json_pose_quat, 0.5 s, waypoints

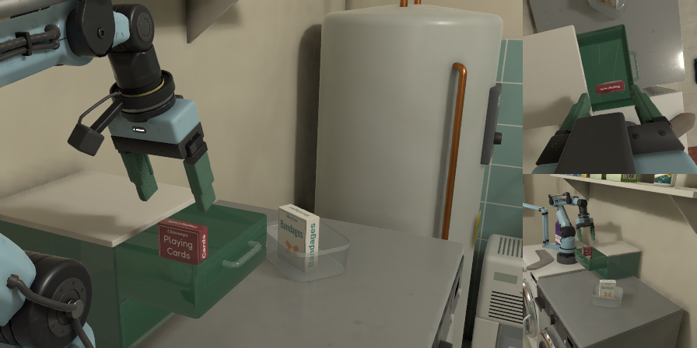R 161 186 229, 26 25 -93, 70 -71 0, 76. Camera 49 -464 451, 31 90 -29, 95 -32 1
{"arm": {"position": [0.161, 0.186, 0.229], "rotation": [0.068, -0.910, -0.372, -0.170], "gripper": 0.076}}

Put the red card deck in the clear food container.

{"arm": {"position": [0.171, 0.194, 0.216], "rotation": [0.067, -0.911, -0.371, -0.169]}}
